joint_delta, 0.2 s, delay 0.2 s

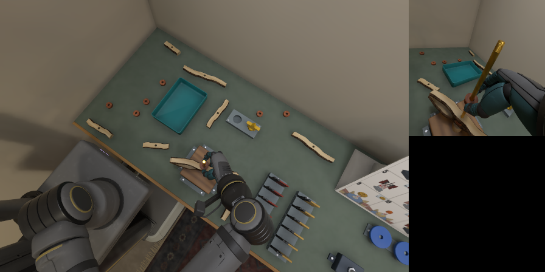R joints 115 72 91 103 -30 75 -40, 330 -203 203, -22 36 -91, 86 50 0, 12, tips 13 22 105, 12 55 106, 5 37 58. Torso joints 572. Base. Camera 296 -223 729, 19 13 -97, 57 -82 0

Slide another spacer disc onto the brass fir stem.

R493562420523429438466488t501508498i501492498m500500498 T501 B500500500
